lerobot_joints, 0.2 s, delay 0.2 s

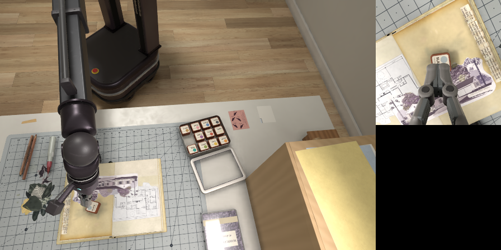R joints -54 279 279 -16 -68 -142, 744 867 856, 42 15 -90, 33 -94 -1, 0. Torso joints 531. Camera 686 1113 1518, -40 -24 -88, -62 78 6
{"j1.pos": -53.8, "j2.pos": 278.6, "j3.pos": 278.6, "j4.pos": -15.5, "j5.pos": -68.3, "j6.pos": -142.2, "grip.pos": 0, "t1.pos": 530.6}

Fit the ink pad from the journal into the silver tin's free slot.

{"j1.pos": -53.2, "j2.pos": 276.5, "j3.pos": 276.5, "j4.pos": -13.0, "j5.pos": -66.7, "j6.pos": -149.0, "grip.pos": 57, "t1.pos": 531.5}
